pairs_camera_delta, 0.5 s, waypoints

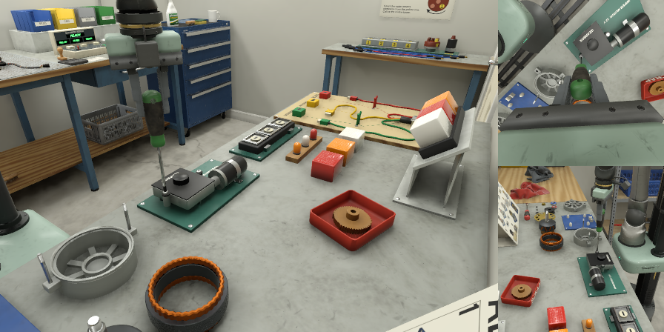R -168 -102 577, 0 88 48, 92 -19 34, 31. Base. Camera 415, 0 -88 -48

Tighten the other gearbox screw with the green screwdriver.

position x=+2 y=+3 z=+1 rotation rx=+0.1 ry=+57.4 rz=+31.6 grip=-9 | base forward=+0 left=+0 turn_left=+0.0
